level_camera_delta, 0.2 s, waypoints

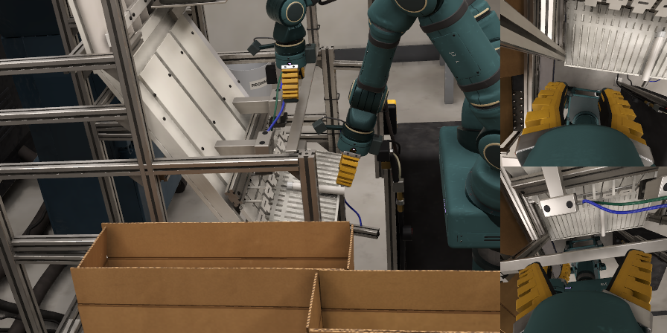R 13 731 1586, 0 100 0, 16 0 99, 87. L 106 884 1449, -30 95 0, 18 5 98, 46. Camera 1829, -6 50 86, 99 12 0

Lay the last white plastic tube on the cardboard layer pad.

R500500500 L502522547502499503499
